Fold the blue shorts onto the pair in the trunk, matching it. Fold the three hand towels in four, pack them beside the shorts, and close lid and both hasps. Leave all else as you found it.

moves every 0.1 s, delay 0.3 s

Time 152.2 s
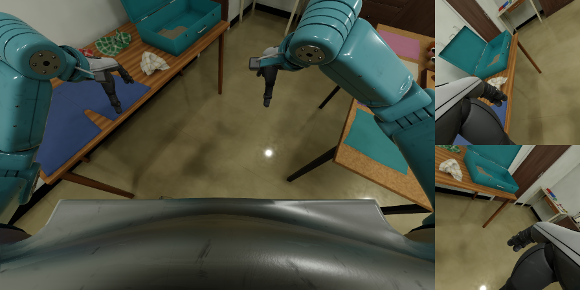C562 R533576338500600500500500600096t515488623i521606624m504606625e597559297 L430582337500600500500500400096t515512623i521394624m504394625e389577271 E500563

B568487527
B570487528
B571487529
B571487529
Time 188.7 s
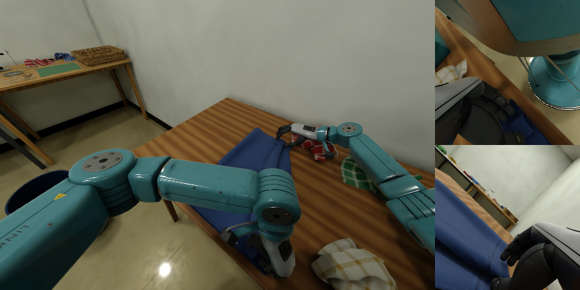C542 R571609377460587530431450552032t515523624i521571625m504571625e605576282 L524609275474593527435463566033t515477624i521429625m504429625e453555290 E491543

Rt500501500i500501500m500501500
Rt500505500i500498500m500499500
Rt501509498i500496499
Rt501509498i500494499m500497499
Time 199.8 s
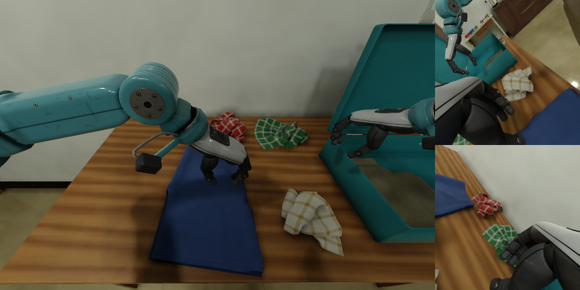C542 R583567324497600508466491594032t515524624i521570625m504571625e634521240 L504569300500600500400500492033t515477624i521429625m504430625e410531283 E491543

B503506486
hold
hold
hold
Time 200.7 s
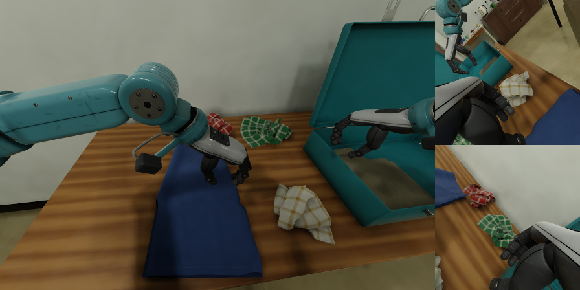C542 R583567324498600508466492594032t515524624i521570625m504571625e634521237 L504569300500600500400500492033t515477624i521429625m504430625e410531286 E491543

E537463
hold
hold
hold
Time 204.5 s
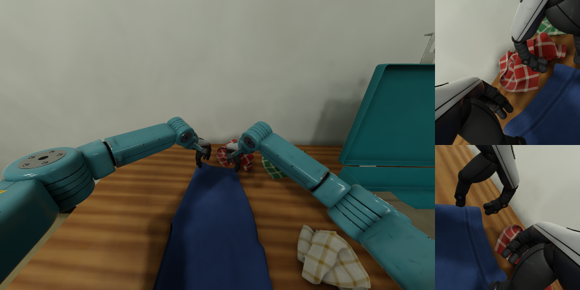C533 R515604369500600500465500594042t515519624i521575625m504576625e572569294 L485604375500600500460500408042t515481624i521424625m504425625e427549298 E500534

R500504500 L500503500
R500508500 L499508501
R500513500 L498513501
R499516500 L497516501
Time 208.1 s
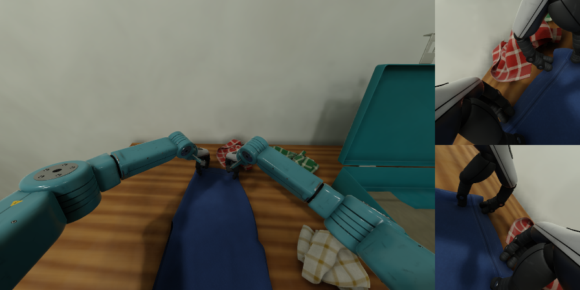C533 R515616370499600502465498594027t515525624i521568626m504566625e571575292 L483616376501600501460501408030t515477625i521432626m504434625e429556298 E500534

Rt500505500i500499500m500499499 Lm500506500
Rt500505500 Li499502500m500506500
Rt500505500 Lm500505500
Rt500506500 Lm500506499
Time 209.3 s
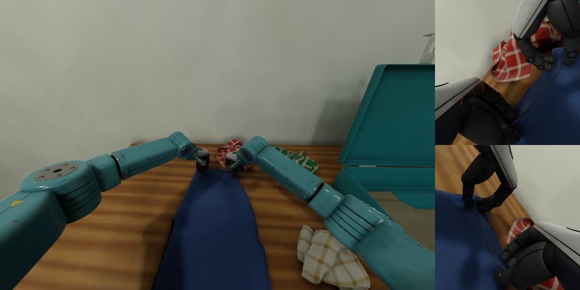C533 R515616370500600501465499593014t515537625i522568626m504565626e571574292 L483616376501600501460501408002t516464622i521446623m504447624e429556298 E500534

Rt500506499 L498506500t501479491i498515494m500510496
Rt501513495i499491498m500495499 Lt502478491i498516494
Rt502523489i499484495m500491497 Lt502477491m500511496
Rt503530484i499479493m500488496 Lt501476490
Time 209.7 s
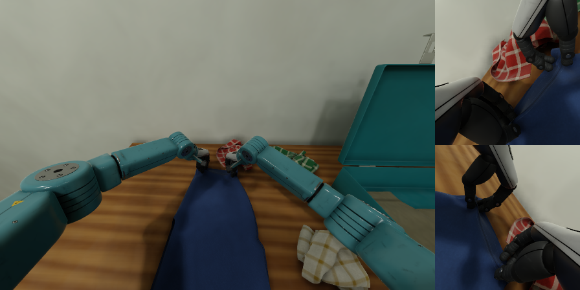C533 R515615370500600501465499593011t516541626i522568626m504566626e571574292 L483616376500600501461501408001t517463622i522447623m505448624e429556298 E500534

Rt502524487 L498507499t501475490i496516493m500511495
Rt502522488 Lt501474489i497517492
L498507499m501511495
Lt501473489
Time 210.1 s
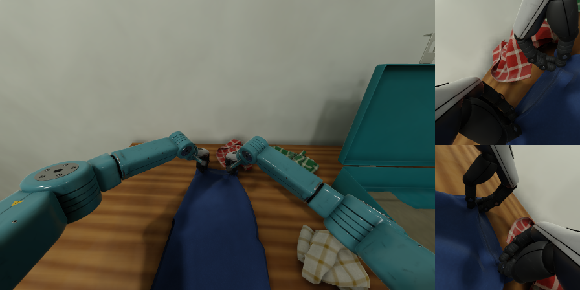C533 R515616370500600501464499593000t516550622i522563625m504562625e571574292 L483616376501600501461501408000t517464623i523448624m504450625e429556298 E500534

Li498518492
R501506499 L497506500m498511494
hold
Lt500472488i497518491
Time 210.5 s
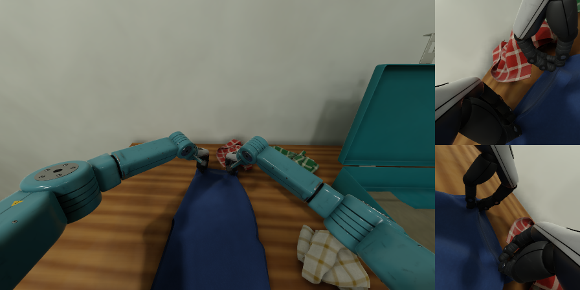C533 R515616370500600501465499593000t516550622i522563625m504561624e571574292 L483616376501600501461501408000t517464623i520448624m507451625e429556298 E500534

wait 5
L498507499
R502507500
hold
R502506499m501493497
hold
hold
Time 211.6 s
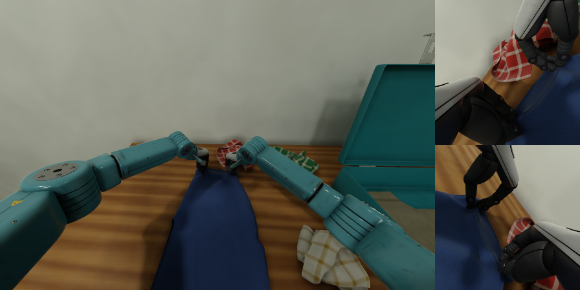C533 R515616370500600501465499594000t516550622i522563625m504561624e571574292 L483616376501600501461501408000t518465624i521449625m508451626e429556298 E500534

R502499500498499500500 L498499499
R502491501 L498491499499499501500
R502480502499498499500 L498480499499497501500m497511494
R501471501499497499500 L499470497
R501468500 L499467495500497501500
R501468499500498500500 L499468494500496500500
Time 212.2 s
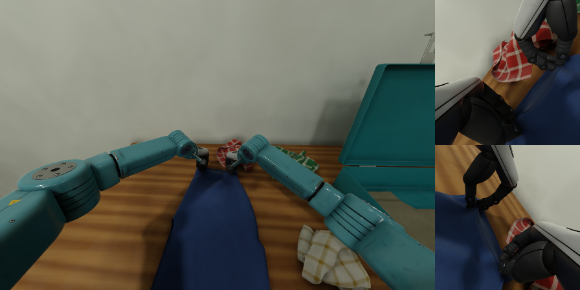C533 R515614369500600499464500593000t516550622i523563625m504561624e571573292 L483614376500600500461500408000t518465624i521449625m508451626e428555297 E500534

R501468496500498500500 L498468492500496500500
R501469493500498500500 L499469490499496500500e490480499
R500470491500498500500 L499470487499496500500
R500471489499498500500 L499471485500496500500
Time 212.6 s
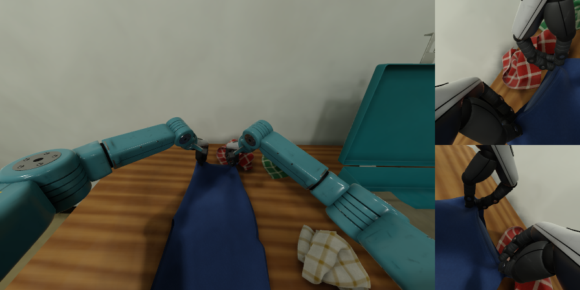C533 R515602369500600499460501592000t516550622i523563625m504560624e572568294 L483601374500600500466500406000t518465624i521449625m508451626e425548298 E500534

R500471487499498499500 L498472483500497500500
R500472485500498499500 L499473482500497501500
R501474483500498500500e509489501 L499475480499497501500
R501476483500498500500 L499475479499497500500
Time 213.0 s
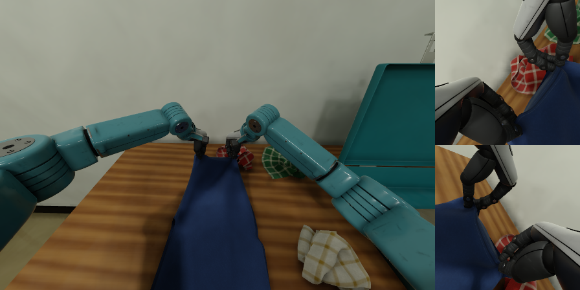C533 R515589366500600499458501591000t516550622i523563625m504560624e574564295 L483589368500600500471500404000t518465624i521449625m508451626e420541297 E500534

R500479483 L498478480499497500500
R500482484500499500500 L498482482500497500500
R500486487499499500500 L499487485
R501490490499499500500 L499491489499498501500
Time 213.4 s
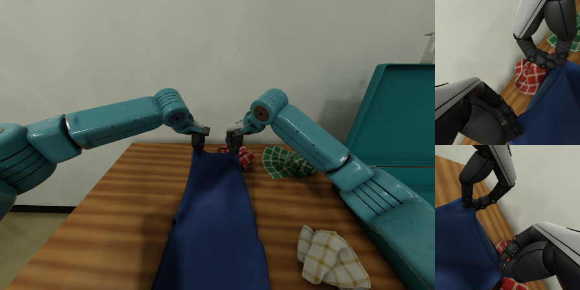C533 R515578359500600499455501589000t516550622i523563625m504560624e577560296 L482578360500600500475500403000t518465624i521449625m508451626e416535296 E500534

R501494494 L499495494
R501498498
hold
hold
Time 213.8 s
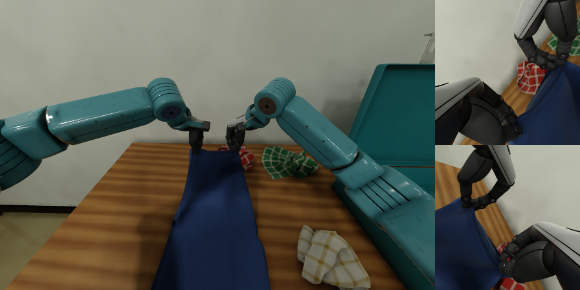C533 R515572353500600499454501589000t516550622i523563625m504560624e578558296 L482572354499600500479500402000t518465624i521449625m508451626e413532294 E500534

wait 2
R501492499501500500500 L500492499501500499500
R500482497502500501500 L499482496502500499500e496490497
R500470494503500501500 L499470494503501499500e497482496
R500464492503500501500 L499464492503501500500
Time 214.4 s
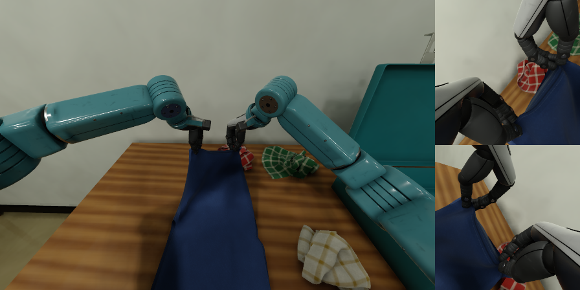C533 R515571353500600499453501588000t516550622i523563625m504560624e579558296 L482571353499600499479499402000t518465624i521449625m508451626e413531294 E500534

R500461491503500501500 L499461492503500499500
R500460491503500502500 L499461492503500499500
R500460491504500502500 L500460492504500499500
R500460491504500502500 L500460491504500499500
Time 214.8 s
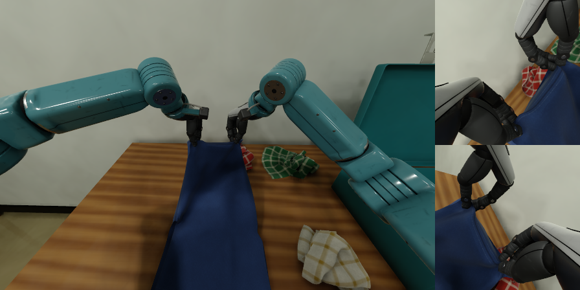C533 R515560351499600502453497588000t516550622i523563625m504560624e579553297 L482560351500600503479503402000t518465624i521449625m508451626e412526293 E500534

R500460491503500502500 L500460491504500499500
R500460492503500502500e497487500 L499461491503500499500e501479493
R500461492503500501500e497474500 L500461491503500500500
R499461492503500501500 L500460491504500500500
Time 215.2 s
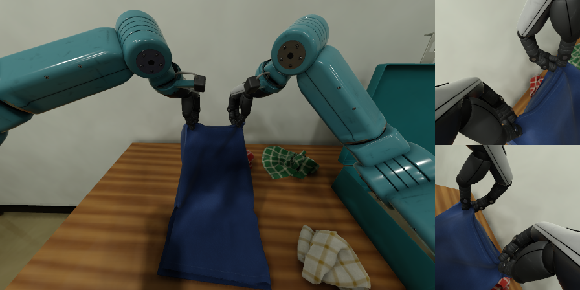C533 R515544347496600508453491588000t516550622i523562625m504560624e578545298 L482544348502600509479509403000t518465624i521449625m508451626e411519291 E500534

R500460491504500501500 L500460492504500499500
R499462491504500502500e501470496 L499461492503500499500
R499465492503500502500e504470494 L499464492503500499500
R500469493503500502500e500475495 L500469493503500499500
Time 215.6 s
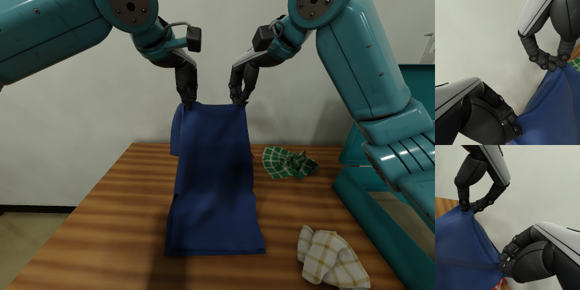C533 R515527344494599512454486588000t516550622i523562625m504560624e576534298 L482527344503599514479514403000t518465624i521449625m508451626e412510288 E500534

R500476495e496484497 L500476495
R500482497502500501500 L500482496502500500500
R500490498 L500490498
hold
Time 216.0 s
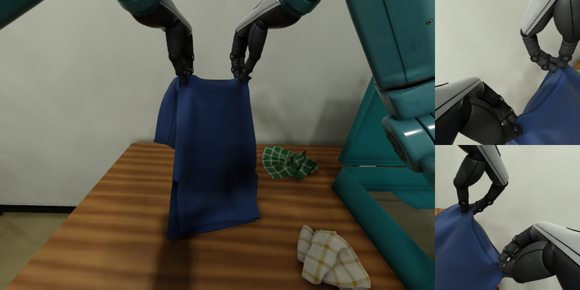C533 R514512341491598517454481587000t516550622i523562625m504560624e576523296 L482512341505598519479519404000t518465624i521449625m508451626e414504285 E500534

hold
hold
hold
R500496499 L500496499
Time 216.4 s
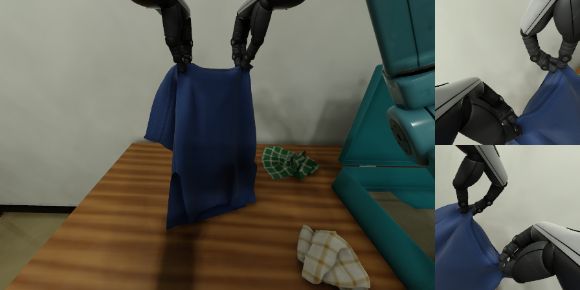C533 R514507340490598518454479586000t516550622i523562625m504560624e575520296 L482507340505598520479521404000t518465624i521449625m508451626e415502284 E500534

R500489498e495493498 L500489498e504500504
R500481498e493486496 L500481497e507497505
R500475497e493480493 L500475497501500500500e509491503
R500472498e492476493 L500472499e511487501
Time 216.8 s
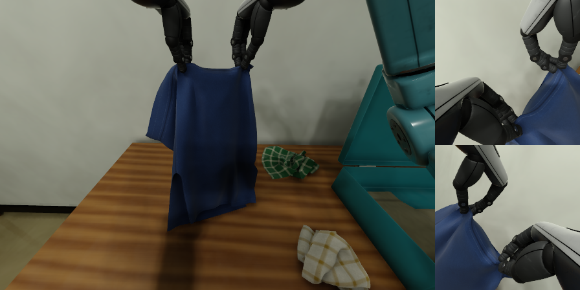C533 R514507340490598519454479586000t516550622i523562625m504560624e575520296 L482507340505598520479521404000t518465624i521449625m508451626e415502284 E500534

R500472500e492475492 L500471500e511484499
R500476501501500499500e495478493 L500475500e509484498
R500479500e496480494 L500478500e506484497
R500479500e496480494 L500479500e507485498
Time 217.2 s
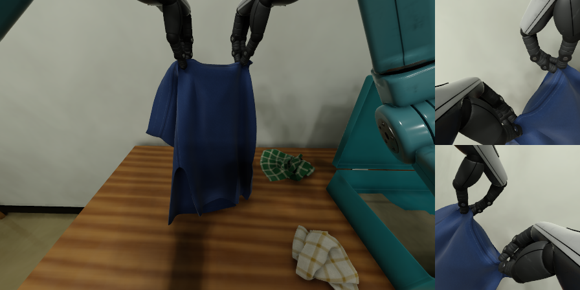C533 R514506343490598519454479586000t516550622i523562625m504560624e572521297 L482506344505598521479522405000t518465624i521449625m508451626e419507290 E500534

R500478500e496479494 L500478501e508484498
R500479500e496480494 L500479501e507485498
R500479501e495480494 L500479501e507485498
R500481502e495481495 L500480501e509485499
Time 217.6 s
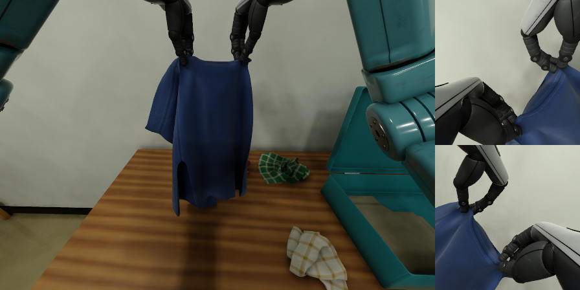C533 R514505347491598519454479586000t516550622i523562625m504560624e569521299 L482505348505598521479521405000t518465624i521449625m508451626e422510293 E500534

R500485502e496484496 L500484501e508489500
R500492502499500501500e496492498 L500492502499500500500e507496501
Re497498500 Le505502502
hold
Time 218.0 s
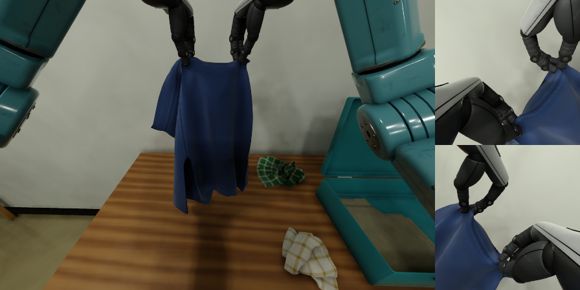C533 R514506352491598519454479586000t516550622i523562625m504560624e567522300 L482506352505598521479521405000t518465624i521449625m508451626e426513296 E500534

hold
hold
hold
hold
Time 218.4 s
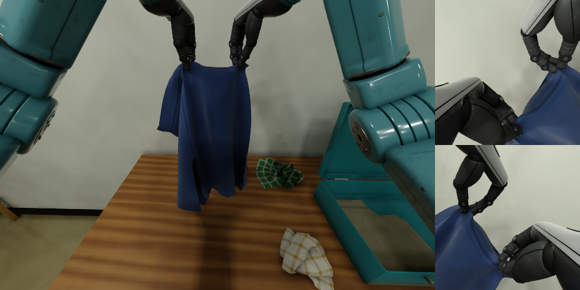C533 R514509354490598518454479586000t516550622i523562625m504560624e566524301 L482509354505598520479520404000t518465624i521449625m508451626e428517298 E500534

E500493
E500481
E500474
E500478
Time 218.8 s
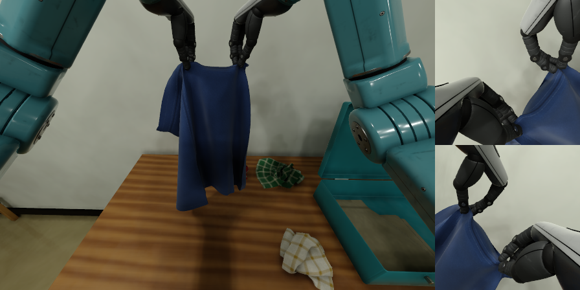C533 R514508353490598518454479586000t516550622i523562625m504560624e566524301 L482508354505598520479521404000t518465624i521449625m508451626e428517298 E500534

hold
hold
hold
hold
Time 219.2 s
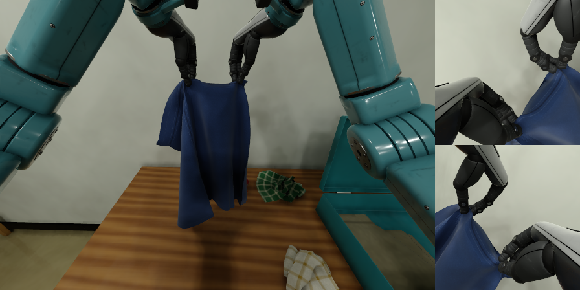C529 R514510353490598518454479586000t516550622i523562625m504560624e566526300 L482510354505598520479521404000t518465624i521449625m508451626e428519297 E500530

hold
hold
hold
hold
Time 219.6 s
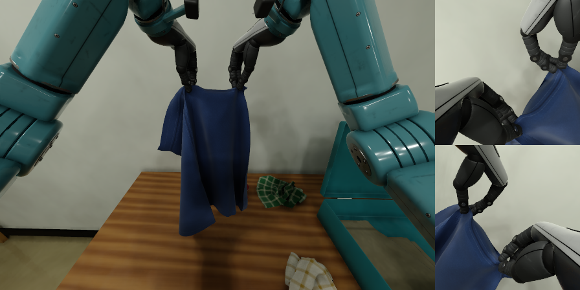C527 R514510353490598518454479586000t516550622i523562625m504560624e566526300 L482511353505598520479521404000t518465624i521449625m508451626e428519297 E500529

L501502500
R495499500501500500500 L504517499500502500500
R490497500502500501500e499496499 L507534499500504500500
R486496500502500501500e499494498 L508543499500505500500
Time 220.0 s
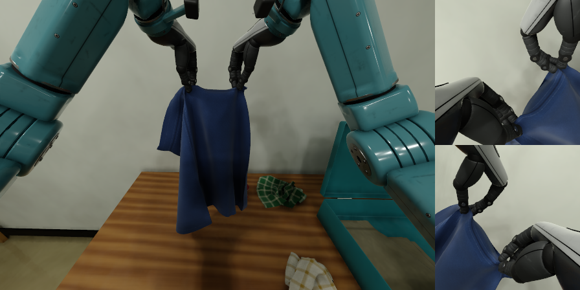C527 R514510353490598518454479586000t516550622i523562625m504560624e566526300 L482511353505598520479521404000t518465624i521449625m508451626e428519297 E500529

R487496499502501501500e497493499 L509541499500504500500
R492498499 L506526499
hold
L501499499500501500500
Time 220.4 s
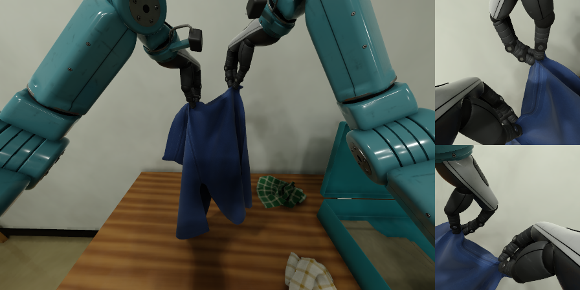C527 R511510353489597520454477586000t516550622i523562625m504560624e566525300 L484523353506598520475521406000t518465624i521449625m508451626e425528299 E500529

hold
hold
hold
hold
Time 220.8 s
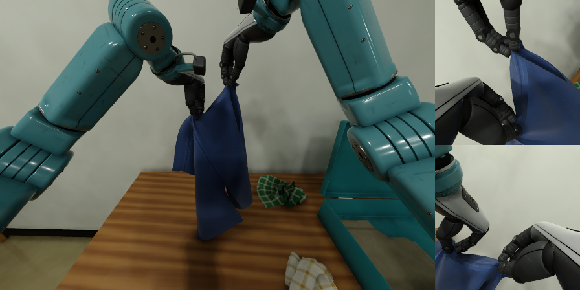C527 R508508352489597521455476586000t516550622i523562625m504560624e565523299 L486528353506598520473521406000t518465624i521449625m508451626e423532299 E500529

L500500500t499483494i499508496m497504497
Lt498507500i500484502m497486501
Lt497525501i501465501m499466501
Lt498531501i500469501m498466501
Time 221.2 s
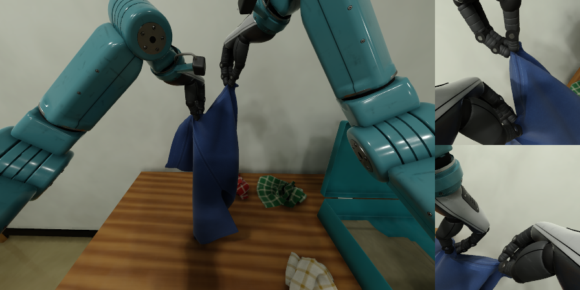C527 R508509352489597521455476586000t516550622i523562625m504560624e565523299 L486528353506598520472521406000t518465624i521449625m508451626e423533299 E500529

Rt503522488 Li500479499m499478499
Lt500511500i500491499m498489498
Li500496499
hold
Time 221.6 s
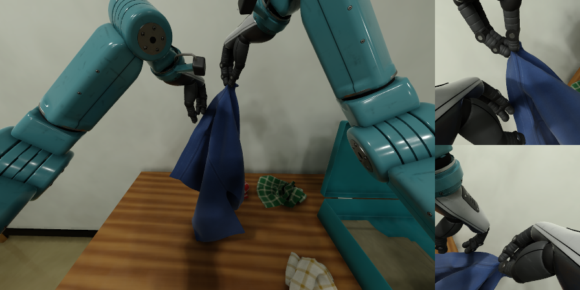C527 R508509352489597521455476586000t516550622i523562625m504560624e565524299 L486529353506598520472521406045t515482625i521421627m506424627e423533299 E500529

hold
hold
hold
hold
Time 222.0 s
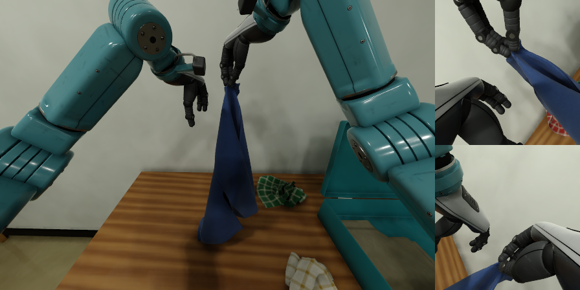C527 R508509352489597521455476586000t516550622i523562625m504560624e565524300 L486528353506598520472521406065t515494625i521413625m504413626e423533299 E500529

hold
hold
hold
hold
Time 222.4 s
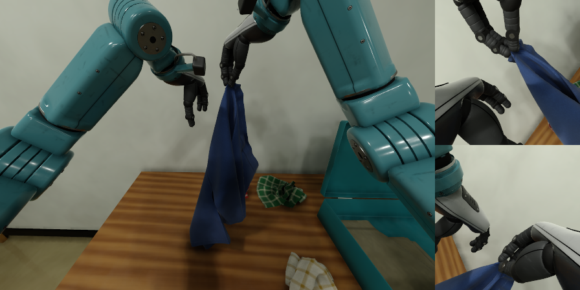C527 R508509352489597521455476586000t516551622i523562625m504560624e565524300 L486528353506598520472521406066t515493625i521413625m504413625e423533299 E500529

hold
hold
hold
L498499499
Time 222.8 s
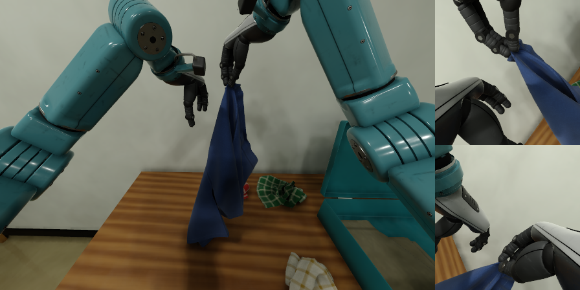C527 R508509352489597521455476586000t516551622i523562625m504560624e565524300 L486528353506598520472521406066t515493625i521413625m504413625e423533299 E500529

R497499499 L490495498500502500500
R493499499e500495499 L480491495500505500500
R489499500500499500500e499494497 L468489492500509500500
R488499500e497494498 L459489490500511500500
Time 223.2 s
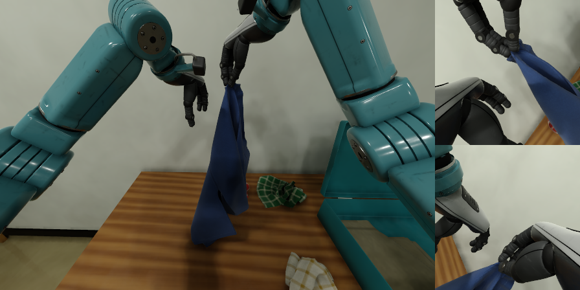C527 R508509352489597521455476586000t516551622i523562625m504560624e565524299 L486528353506598520472521406066t515493625i521413625m504413625e423533299 E500529

R489499500e497495498 L455494488501511499500
R491498500e498494498 L454499486502511499500
R493498499e499494498 L455505484503510498500
R493499499e500496498 L456510483504509497500
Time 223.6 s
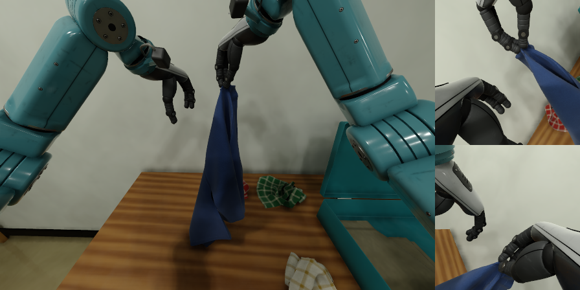C527 R505510353489597521454476586000t516551622i523562625m504560624e564522299 L474525350508598519462521410066t515493625i521413625m504413625e413534297 E500529

R494500500e498498499 L458518484504508497500
R495498500e497498499 L460521485504508497500
R496499500e498498499 L463526484503507497500
R497499500 L466529484503507497500
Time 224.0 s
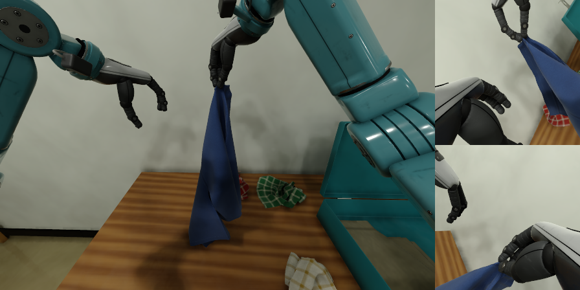C527 R501509353489597521454476586000t516551622i523562625m504560624e563520299 L455527344514596523450527418066t515493625i521413625m504413625e396542289 E500529

R497499500 L469532484503507498500
R497499499 L471535485503507498500
R498499499 L473537485502506498500
R499499500 L476538486502506498500
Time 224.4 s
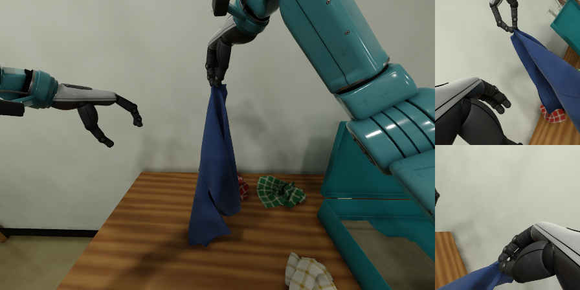C527 R499509353489597521454476586000t516551622i523562625m504560624e562519298 L439537337521594527443534425066t515493625i521413625m504413625e382554274 E500529

R499499500 L480536487502505498500
L484532489502504498500
L487526492501503499500
L491520494500503500500
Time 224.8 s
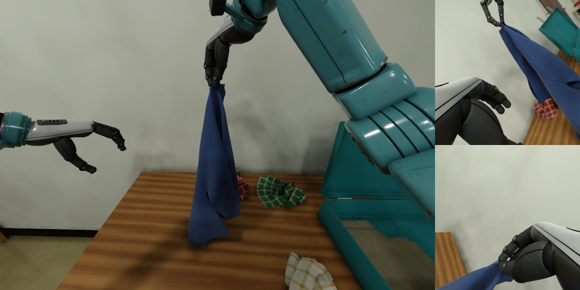C527 R499509352489597521454476586000t516551622i523562625m504560624e562519298 L428552331527592529437539433066t515493625i521413625m504413625e372563254 E500529

L496511497
hold
hold
hold
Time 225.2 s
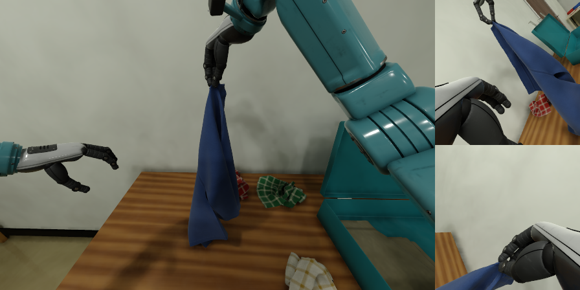C527 R498509352489597521454476586000t516551622i523562625m504560624e561519298 L423563327530591530435542437066t515493625i521413625m504413625e370567243 E500529

hold
hold
hold
hold
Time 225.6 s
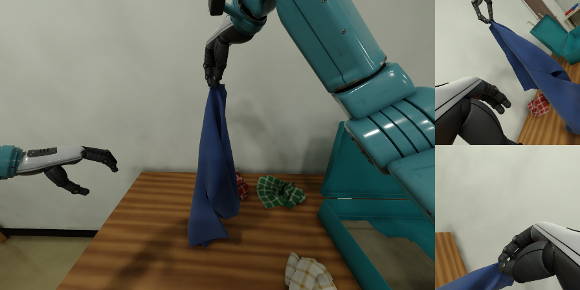C527 R498509352489597521454476586000t516551622i523562625m504560624e561519298 L422564327530591529434542437066t515493625i521413625m504413625e370568242 E500529

hold
R501499500
R502499500 B500501500
R503499500 B500503500
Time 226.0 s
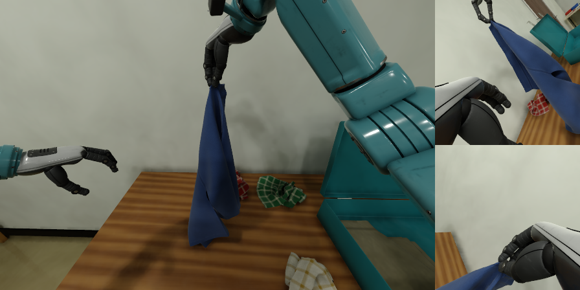C527 R498509352489597521454476586000t516551622i523562625m504560624e561519298 L422564327530591529434542437066t515493625i521413625m504413625e370568242 E500529

R503500499 B500504500
R504500499 B500505500
R506499500 B500506500
R507499500 L500500499 B500507500
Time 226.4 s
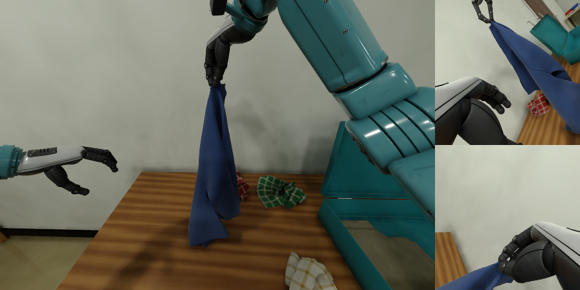C527 R499509353489597521454476586000t516551622i523562625m504560624e562519298 L422564327530591529434542437066t515493625i521413625m504413625e370568242 E500529

R507499500 B500507499
R508499499 B500508499
R510499499 B500510500
R510500500 B500511500
